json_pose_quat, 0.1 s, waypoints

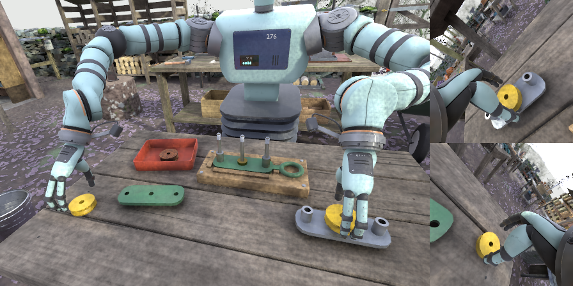R 667 -344 45, 3 -5 -100, 100 0 3, 68, tips 12 -1 104, 18 80 105, 3 80 105. L 609 204 57, 0 0 -100, -100 1 0, 72, tips 13 3 105, 18 -82 105, 3 -82 105. Base. Camera 932 79 377, -82 -27 -50, -28 96 -7
{"right": {"position": [0.667, -0.344, 0.045], "rotation": [0.028, 0.707, 0.706, -0.006], "gripper": 0.068, "thumb": [0.012, -0.001, 0.104], "index": [0.018, 0.080, 0.105], "middle": [0.003, 0.080, 0.105]}, "left": {"position": [0.609, 0.204, 0.057], "rotation": [0.001, -0.705, 0.709, 0.000], "gripper": 0.072, "thumb": [0.013, 0.003, 0.105], "index": [0.018, -0.082, 0.105], "middle": [0.003, -0.082, 0.105]}, "base": [0.000, 0.000, 0.000]}

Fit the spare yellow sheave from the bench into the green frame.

{"right": {"position": [0.667, -0.345, 0.043], "thumb": [0.013, -0.001, 0.104]}, "left": {"position": [0.610, 0.203, 0.057], "gripper": 0.073, "middle": [0.003, -0.083, 0.106]}, "base": [0.000, 0.001, 0.000]}
